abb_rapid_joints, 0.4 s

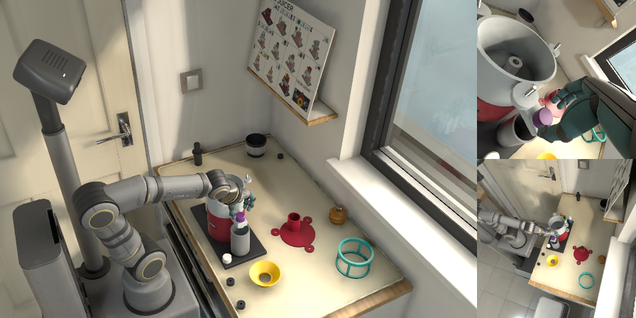R joints -16 -27 -13 136 11 35 -25, 374 53 193, 0 2 -100, 94 35 1, 41, tips 12 13 105, 18 66 105, 3 66 105. Torso joints 495. Base. Camera -56 -840 1177, 34 71 -62, 90 -43 0
MoveAbsJ [-15.5,-26.6,-12.7,136.4,11.2,34.5,-25.2], vmax, fine, tool0;
g_MoveTo 41.1;
Set_thumb [12.4,12.5,104.6];
Set_index [18.3,66.2,105.4];
Set_middle [3.1,66.4,105.3];
Set_torso [495.2];
Set_base [0.0,0.0,0.0];

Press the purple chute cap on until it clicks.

MoveAbsJ [-14.8,-26.3,-10.9,136.5,9.9,34.1,-23.7], vmax, fine, tool0;
g_MoveTo 25.8;
Set_thumb [13.0,21.6,104.7];
Set_index [17.5,58.2,105.4];
Set_middle [3.1,58.3,105.3];
Set_base [0.0,-0.1,0.0];
